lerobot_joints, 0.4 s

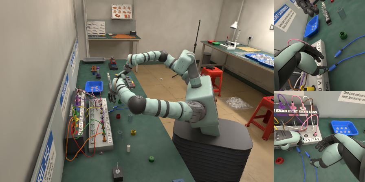R joints 134 49 -91 81 123 -76 104, 651 -3 179, -19 45 -87, 94 -17 -29, 31, tips 12 18 105, 20 61 105, 5 61 105. L joints 117 59 -84 89 105 -60 40, 676 88 86, -1 -1 -100, -81 58 0, 21, tips 13 -23 104, 20 -56 106, 5 -56 105. Torso joints 72. Base. Camera 207 1131 747, 24 -86 -45, -95 -30 5
{"right_j1.pos": 134.1, "right_j2.pos": 49.5, "right_j3.pos": -91.1, "right_j4.pos": 81.2, "right_j5.pos": 122.9, "right_j6.pos": -75.8, "right_j7.pos": 104.2, "right_grip.pos": 38, "right_thumb_x.pos": 12.2, "right_thumb_y.pos": 17.6, "right_thumb_z.pos": 104.5, "right_index_x.pos": 20.2, "right_index_y.pos": 60.7, "right_index_z.pos": 105.3, "right_middle_x.pos": 5.5, "right_middle_y.pos": 60.9, "right_middle_z.pos": 104.9, "left_j1.pos": 116.6, "left_j2.pos": 59.4, "left_j3.pos": -84.5, "left_j4.pos": 89.0, "left_j5.pos": 105.0, "left_j6.pos": -59.5, "left_j7.pos": 40.2, "left_grip.pos": 26, "left_thumb_x.pos": 12.6, "left_thumb_y.pos": -22.6, "left_thumb_z.pos": 104.3, "left_index_x.pos": 19.7, "left_index_y.pos": -56.1, "left_index_z.pos": 105.7, "left_middle_x.pos": 5.3, "left_middle_y.pos": -56.1, "left_middle_z.pos": 105.3, "t1.pos": 72.3, "forward.pos": 0.0, "left.pos": 0.0, "turn_left.pos": 0.0}

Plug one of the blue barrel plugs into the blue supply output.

{"right_j1.pos": 131.9, "right_j2.pos": 45.5, "right_j3.pos": -92.0, "right_j4.pos": 69.6, "right_j5.pos": 131.3, "right_j6.pos": -75.3, "right_j7.pos": 118.1, "right_grip.pos": 37, "right_thumb_x.pos": 12.3, "right_thumb_y.pos": 17.6, "right_thumb_z.pos": 104.6, "right_index_x.pos": 20.5, "right_index_y.pos": 60.2, "right_index_z.pos": 105.5, "right_middle_x.pos": 5.5, "right_middle_y.pos": 61.0, "right_middle_z.pos": 104.9, "left_j1.pos": 115.5, "left_j2.pos": 58.3, "left_j3.pos": -83.2, "left_j4.pos": 84.3, "left_j5.pos": 107.5, "left_j6.pos": -60.1, "left_j7.pos": 33.6, "left_grip.pos": 26, "left_thumb_x.pos": 12.7, "left_thumb_y.pos": -22.5, "left_thumb_z.pos": 104.3, "left_index_x.pos": 19.7, "left_index_y.pos": -56.9, "left_index_z.pos": 105.7, "left_middle_x.pos": 5.3, "left_middle_y.pos": -56.1, "left_middle_z.pos": 105.3, "t1.pos": 72.3, "forward.pos": 0.0, "left.pos": -0.1, "turn_left.pos": 0.0}
